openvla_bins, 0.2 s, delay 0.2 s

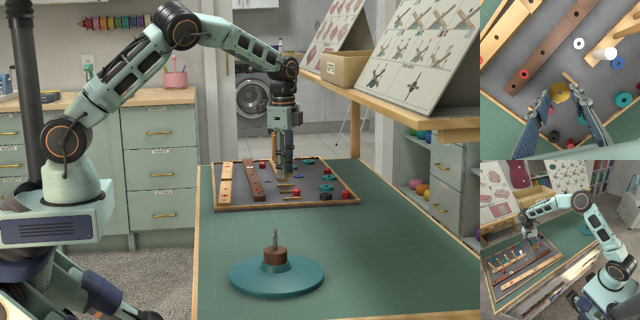R 127 26 1603, 4 97 23, 46 -23 86, 41. Base. Camera 1204, -4 -97 -22

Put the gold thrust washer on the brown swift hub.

121 128 90 128 128 128 55 128 128 128
